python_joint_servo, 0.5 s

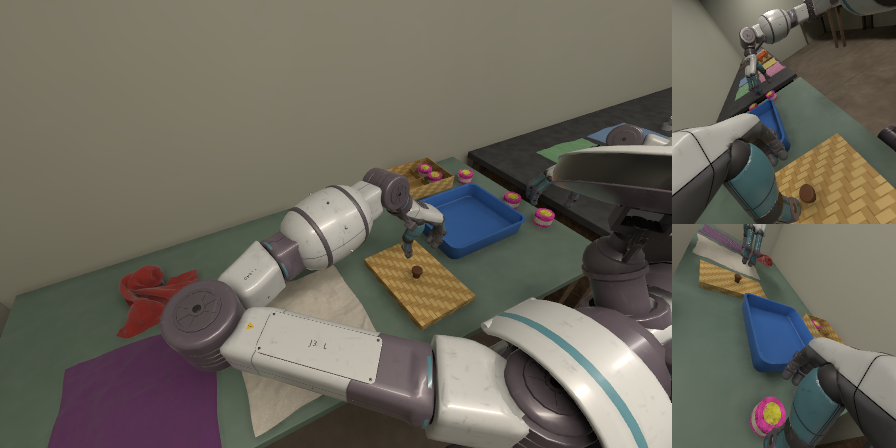R joints -20 78 63 118 107 -68 -35, 538 -487 99, 1 -1 -100, 64 77 0, 84, tips 21 6 153, 30 110 154, 6 111 154. L joints 129 55 -85 130 105 -58 -14, 532 49 142, 0 0 -100, -4 100 0, 62, tips 21 -17 153, 30 -99 155, 6 -99 155. Torso joints 280. Base. Camera 47 497 773, 70 -29 -65, -42 -90 -5
right.servo_j([-0.349, 1.361, 1.103, 2.065, 1.867, -1.178, -0.613])
right.gripper.move(0.084)
right.move_thumb(0.021, 0.006, 0.153)
right.move_index(0.030, 0.110, 0.154)
right.move_middle(0.006, 0.111, 0.154)
left.servo_j([2.253, 0.958, -1.485, 2.268, 1.829, -1.019, -0.251])
left.gripper.move(0.062)
left.move_thumb(0.021, -0.017, 0.153)
left.move_index(0.030, -0.099, 0.155)
left.move_middle(0.006, -0.099, 0.155)
torso.move(0.280)
base.move(0.000, 0.000, 0.000)

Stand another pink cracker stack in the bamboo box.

right.servo_j([-0.359, 1.357, 1.070, 2.063, 1.854, -1.146, -0.632])
right.move_index(0.029, 0.109, 0.154)
